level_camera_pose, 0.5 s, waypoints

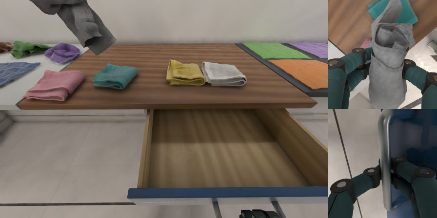R 180 335 0, 0 80 59, 0 -59 80, 0, tips 0 0 142, 12 3 145, -12 4 144. L -222 -10 347, -7 98 18, 63 18 -75, 13, tips 0 19 144, 12 -11 145, -12 -11 146. Base. Head 0 45. Camera 1037, 0 71 71, 100 0 0
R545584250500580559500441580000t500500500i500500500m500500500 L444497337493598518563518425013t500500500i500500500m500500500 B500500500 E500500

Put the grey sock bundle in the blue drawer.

R545583246500581559500441581000t500520487i500483490m500484491 L444497337493598518563518425000t500495498i500504499m500505498
